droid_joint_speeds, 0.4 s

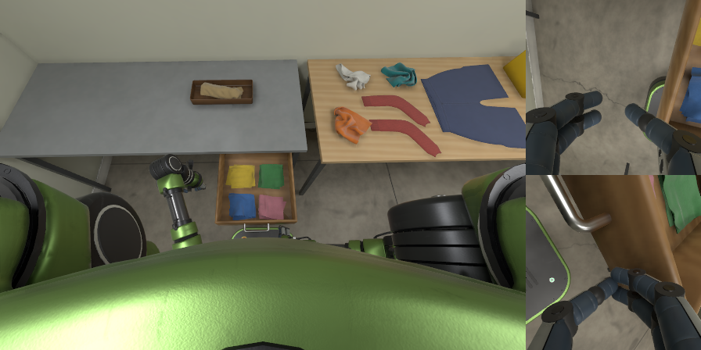R joints -88 -34 93 -1 -47 102, 175 -93 722, 64 2 -77, 73 -32 60, 0, tips 0 -4 145, 12 6 146, -12 4 146. L joints 20 -17 119 23 -108 77, 337 313 902, 0 30 -95, 2 -95 -30, 24, tips 0 21 145, 12 -20 146, -12 -20 146. Torso joints 731. Base. Head 0 69. Camera 87 0 1711, 36 0 -93, 0 -100 0

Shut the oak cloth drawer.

[0.02, 0.02, -0.05, 0.01, 0.03, -0.03, 1.00, 0.000, 0.000, 0.000, 0.000, 0.000, 0.000, 0.000, 0.000, 0.000, 0.00, 0.01, 0.00, -0.02, 0.00, -0.01, 0.81, 0.000, 0.000, 0.000, 0.000, 0.000, 0.000, 0.000, 0.000, 0.000, 0.000, 0.000, 0.000, 0.000, 0.00, 0.00]
